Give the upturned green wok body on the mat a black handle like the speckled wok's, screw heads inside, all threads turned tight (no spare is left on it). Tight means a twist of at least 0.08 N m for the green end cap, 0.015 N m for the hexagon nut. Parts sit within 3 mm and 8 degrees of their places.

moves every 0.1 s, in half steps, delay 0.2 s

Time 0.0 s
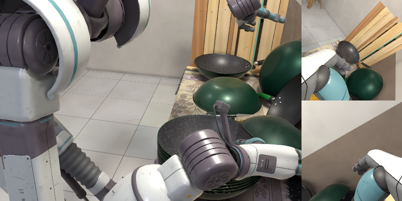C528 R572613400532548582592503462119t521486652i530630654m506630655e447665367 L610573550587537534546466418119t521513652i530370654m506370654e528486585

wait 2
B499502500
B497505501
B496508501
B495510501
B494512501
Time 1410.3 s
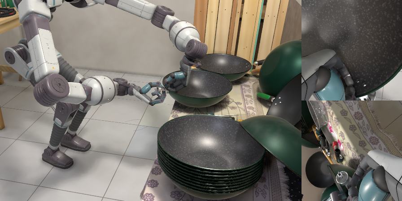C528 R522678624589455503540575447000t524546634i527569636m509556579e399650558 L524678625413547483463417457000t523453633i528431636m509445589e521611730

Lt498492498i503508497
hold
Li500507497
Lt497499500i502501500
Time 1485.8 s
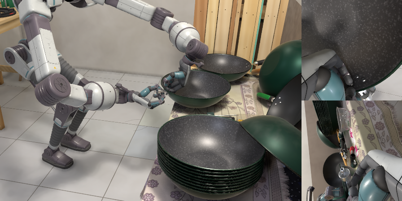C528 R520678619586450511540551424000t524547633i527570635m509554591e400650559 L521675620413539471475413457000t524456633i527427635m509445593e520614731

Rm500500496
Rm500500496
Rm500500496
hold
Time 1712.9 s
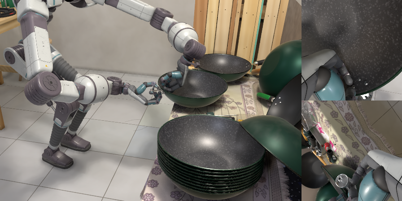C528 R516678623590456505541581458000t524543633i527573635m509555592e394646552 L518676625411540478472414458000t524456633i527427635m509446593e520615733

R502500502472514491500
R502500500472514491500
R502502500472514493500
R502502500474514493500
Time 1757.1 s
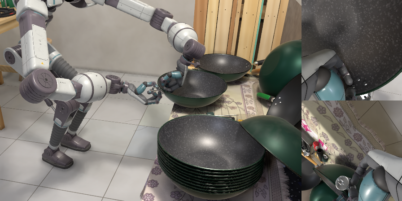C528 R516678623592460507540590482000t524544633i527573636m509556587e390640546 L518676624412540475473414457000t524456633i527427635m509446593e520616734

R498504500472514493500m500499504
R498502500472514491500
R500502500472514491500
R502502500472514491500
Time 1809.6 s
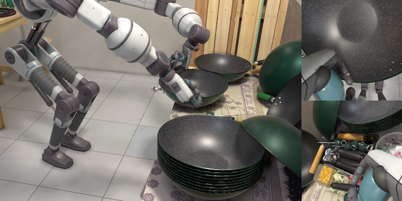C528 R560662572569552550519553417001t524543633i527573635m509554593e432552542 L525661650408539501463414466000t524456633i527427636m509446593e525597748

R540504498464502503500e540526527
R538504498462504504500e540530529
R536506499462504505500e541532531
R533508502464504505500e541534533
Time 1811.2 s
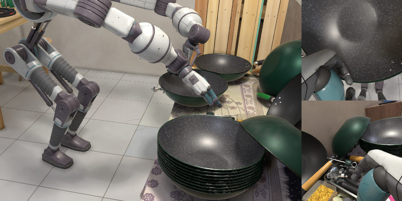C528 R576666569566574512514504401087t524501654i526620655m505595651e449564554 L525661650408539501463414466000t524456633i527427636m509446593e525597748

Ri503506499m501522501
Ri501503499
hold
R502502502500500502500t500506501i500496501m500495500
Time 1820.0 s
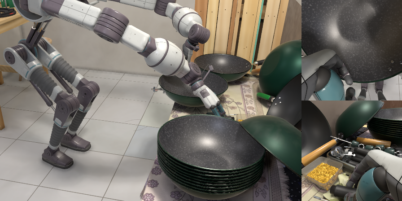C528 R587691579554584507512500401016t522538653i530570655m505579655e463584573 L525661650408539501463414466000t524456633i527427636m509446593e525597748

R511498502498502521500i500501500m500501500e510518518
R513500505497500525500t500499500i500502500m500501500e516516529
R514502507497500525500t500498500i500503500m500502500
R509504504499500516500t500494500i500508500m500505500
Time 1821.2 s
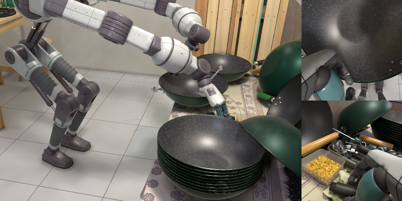C528 R589693579537593505512501401035t521529653i530585655m505585654e467589580 L525661650408539501463414466000t524456633i527427636m509446593e525597748

Rt500505500i500496500m500496500
Rt500506500i500495500
Ri500495500m500496500
Rt500505500i500495500m500496500
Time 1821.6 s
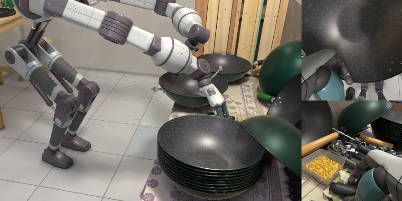C528 R589693579537593505512501401029t522533653i530582655m505582654e467589580 L525661650408539501463414466000t524456633i527427636m509446593e525597748

Rt500499500i500495500m500501500
Rt500503499i500498500m500499500
Rt501513497i500492498m501496499
Rt502523494i500488496m501492498
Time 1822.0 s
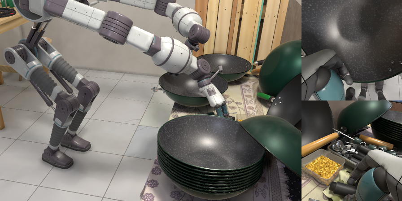C528 R589693579537593505512501401027t522533654i530578655m505581654e467589580 L525661650408539501463414466000t524456633i527427636m509446593e525597748

Rt502526492i499484494m501491497
hold
Ri499485495
hold
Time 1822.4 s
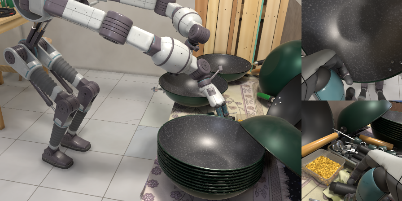C528 R589693579538593505512501401022t522537653i530577654m506581655e467589580 L525661650408539501463414466000t524456633i527427636m509446593e525597748

hold
hold
R502498500 L500498500
R502486500e496496501 L500486500e490516500
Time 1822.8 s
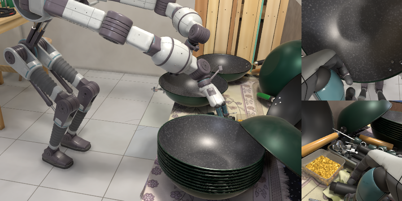C528 R589693579538593505512501401022t522537653i530578654m506581655e467589580 L525661650408539501463414466000t524456633i527427636m509446593e525597748

R502468500e492486502 L502470500e482522500
R502450500e490474502 L500456500e479512496
R498444500e490468502 L498448500500500498500e480502494
R500446500e490464502 L500448500e482494493
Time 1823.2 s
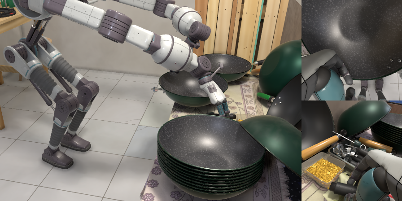C528 R590685579538593505512501401022t522537653i530577654m506581655e466585580 L525653650408540500462414466000t524456633i527427636m509446593e522600748

R500456500e493468505 L500456500e484488491
R500462500e493468507 L500460498e486484491
R500458500e495466507 L500458498e486480491
R498458500e495466505 L500456500e490472492
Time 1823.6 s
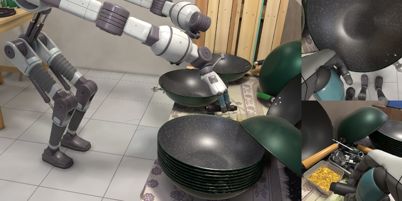C528 R590676579538593505512501401022t522537653i530577654m506581655e464578581 L525644650409540500462414467000t524456633i527427636m509446593e518597747

R498460502e495468507 L498460500e493464495
R500464500e496470509 L498464500e495460497
R498474500e496478511 L500472500500500502500e495462497
R498488500e496490509 L500486500e495474497
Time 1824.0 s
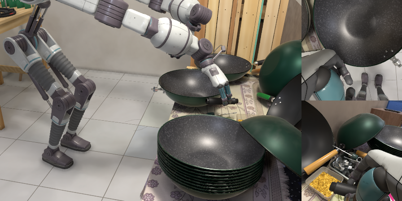C528 R590666579538593505512501401022t522537653i530577654m506581655e463570582 L525634650408540500462414467000t524456633i527427636m509446593e517590746

R498502502e497502505 Le498492498
hold
R500500500
hold
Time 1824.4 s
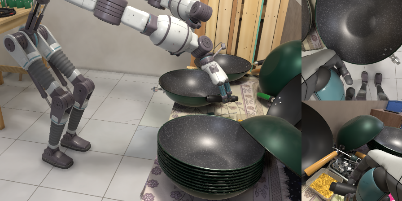C528 R589666579537593505512501401022t522537653i530577654m506581655e462570584 L525634650408539500463413466000t524456633i527427636m509446593e516587745

hold
R465484487507498505500
R431472471516498509500 L500500500
R414464460518498511500
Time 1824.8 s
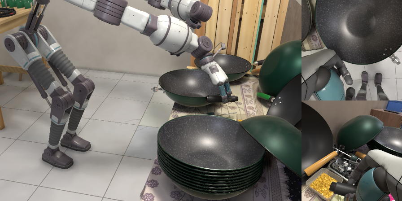C528 R587665579536593507512503401022t522537653i530577654m506581655e460568580 L525634651408539500463413467000t524456633i527427636m509446593e516587745

R414466466521498512500
R415470472521498512500
R414476478521498512500 L502502500
R412484487521496512500 L502516487498498500500e503494495
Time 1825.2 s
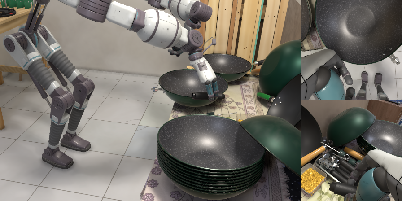C528 R566657572529593522513519403022t522537653i530577654m506581655e446560559 L525633650408539500463414466000t524456633i527427636m509446593e516587745

R409490494523496512500 L501532475496494501500e506488491
R404498501523498512500 L502540471496492499500e506486489
R405500505521498512500 L502538471496492499500e505486487
R405500507521496512500 L502538471496492499500e501498485
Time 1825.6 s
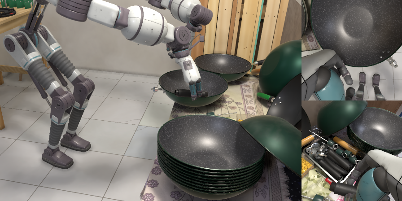C528 R546656572522591536512534407022t522537653i530577654m506581655e430557545 L525640645408539496464413467000t524456633i527427636m509446593e517585743

R406502509523496512500 L500540471496492499500
R406502509523498512500 L502540469496492499500
R406502509521498512500e432494465 L502540469496492499500
R409506514521496512500e437496470 L502540471496492499500
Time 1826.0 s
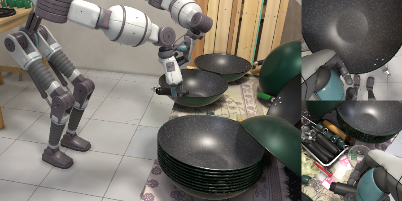C528 R525656574514586549510548413022t522537653i530577654m506581655e414556535 L526649638408539490466412468000t524456633i527427636m509446593e516587739

R415510525520496510500e442502475 L502538469495492497500
R420518536520498510500 L500540471495492497500
R425522545518498511500 L498540472496492499500
R431528553516498511500 L495542476496492499500
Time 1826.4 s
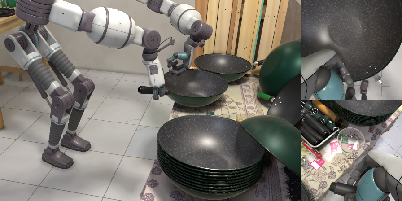C528 R507658581508579561508560421022t522537653i530577654m506581655e402557530 L526658632410539483467411469000t524456633i527427636m509446593e515591735

R434530558516498509500 L492542481496492499500
R439528561518496509500e479518496 L487544486498492498500
R447528562518496509500e492512500 L482542489498494498500
R468522553514498507500e503514504 L480544492498494498500
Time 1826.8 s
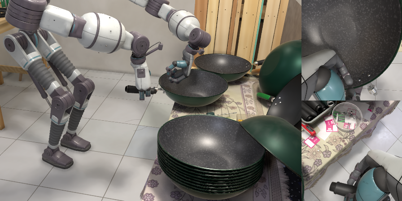C528 R494663592502572569506569428022t522537653i530577654m506581655e395561528 L524666628411539478468410469000t524456633i527427636m509446593e512597732

R482518544509500506500 L480544494498496500500
R490514541507500505500 L489526494498498500500
R493512536507498503500
R494506522 L500498500
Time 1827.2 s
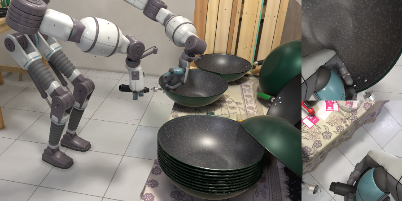C528 R489668604499566575503575434022t522537653i530577654m506581655e396564529 L520674626411539475469410470000t524456633i527427636m509446593e510601732

R497502507
hold
hold
R503498504489498494500 L500502500
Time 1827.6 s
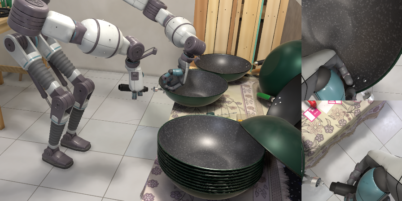C528 R488668606498565576503576435022t522537653i530577654m506581655e397565530 L520674626411539475469410470000t524456633i527427636m509446593e510601732

R505496505477496488500 L498502500
R506494509473494487500 L496500501
R504494509473494487500 L496500499
R505494507473494485500 L496502499
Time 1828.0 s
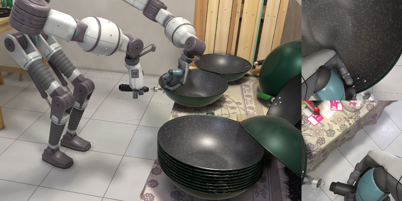C528 R489668607501575567510566426022t522537653i530577654m506581655e399564530 L520674626411539475469410470000t524456633i527427636m509446593e509601733

R505496507473494485500 L496502499
R504498507473492485500e526494509 L496502501
R504496507473492485500 L496502501
R504496509475494485500 L496502501
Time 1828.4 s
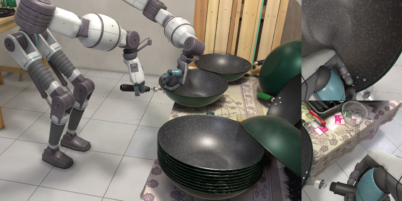C528 R491668607507586550520548415022t522537653i530577654m506581655e404563532 L519675626411539475469410470000t524456633i527427636m509446593e509602733

R506496509475494487500 L496500499
R504500507473494487500 L496502499
R504498509475494487500 L498502498
R501498506484496491500
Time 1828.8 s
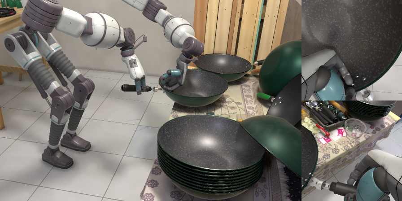C528 R492667608514593533529528408022t522537653i530577654m506581655e410564534 L518675626411539475469410470000t524456633i527427635m509446593e509602733

hold
hold
R500504502
R501506504
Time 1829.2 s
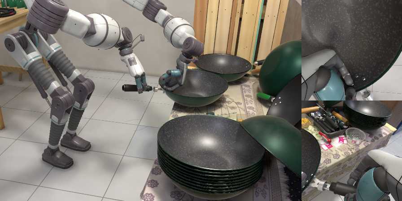C528 R492667609517595526531520407022t522537653i530577654m506581655e412565536 L518675626411539475469410470000t524456633i527428635m509446593e509602733

R500506502
R500504502 Li499499500
hold
hold
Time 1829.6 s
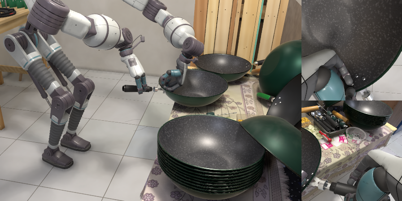C528 R492668610517595527531520407022t522537653i530577654m506581655e413565536 L518675626411539475469410470000t524456633i527428635m509446593e509602733

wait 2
R504500501 Li499499501
R507500503
R507502503
R509502502
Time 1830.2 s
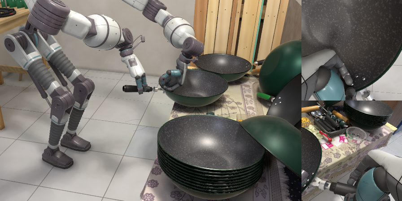C528 R493668610517595527531520407022t522537653i530577654m506581655e414566536 L518675626411539475469410470000t524456633i527427635m509446593e509602733

R511502504
R511502506
R509502504 Li499498501
R509502504
